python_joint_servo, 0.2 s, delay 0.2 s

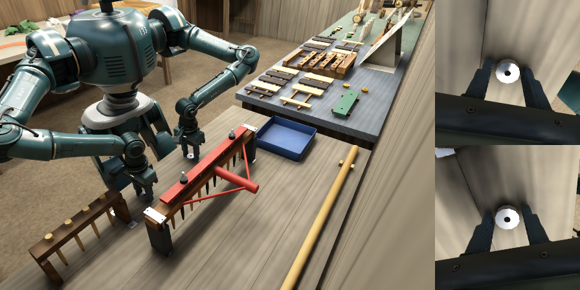R joints 81 44 -116 119 -113 65 -19, 344 -167 14, 1 1 -100, -99 -17 -1, 41. L joints 76 27 -112 119 64 -73 18, 304 72 15, 1 1 -100, -99 -17 -1, 43. Torso joints 382. Base. Camera 953 -438 702, -56 56 -61, 71 70 -1
right.servo_j([1.422, 0.769, -2.028, 2.069, -1.971, 1.137, -0.325])
right.gripper.move(0.041)
left.servo_j([1.328, 0.474, -1.948, 2.075, 1.122, -1.276, 0.313])
left.gripper.move(0.043)
torso.move(0.382)
base.move(0.000, 0.000, 0.000)

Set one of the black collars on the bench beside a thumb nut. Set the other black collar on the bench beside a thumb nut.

right.servo_j([1.449, 0.783, -2.013, 2.097, -1.943, 1.162, -0.328])
left.servo_j([1.352, 0.482, -1.928, 2.103, 1.151, -1.298, 0.317])
